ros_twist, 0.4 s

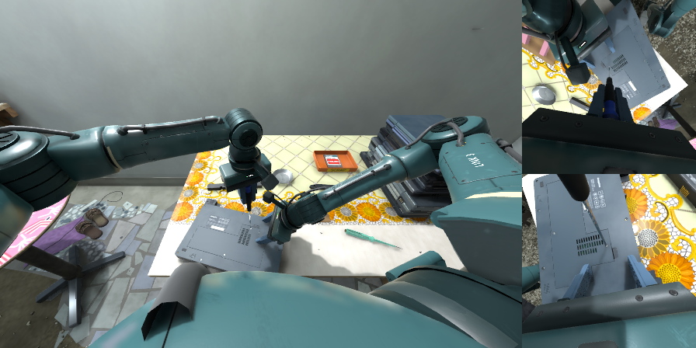R 365 -130 39, 34 46 -82, 82 -57 1, 66. L 394 -96 191, 0 0 -100, -9 100 0, 17. Base. Head -20 45. Camera 105 -28 574, 67 -24 -71, -34 -94 0

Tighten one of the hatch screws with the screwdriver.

right_twist: {linear: {x: 0.000, y: 0.000, z: 0.000}, angular: {x: 0.00, y: 0.00, z: 0.00}}
right_gripper: {position: 0.066}
left_twist: {linear: {x: -0.004, y: 0.006, z: 0.000}, angular: {x: 0.00, y: 0.00, z: 2.22}}
left_gripper: {position: 0.000}
cmd_vel: {linear: {x: 0.000, y: 0.000}, angular: {z: 0.000}}
head: {pan: 0.00, tilt: 0.00}
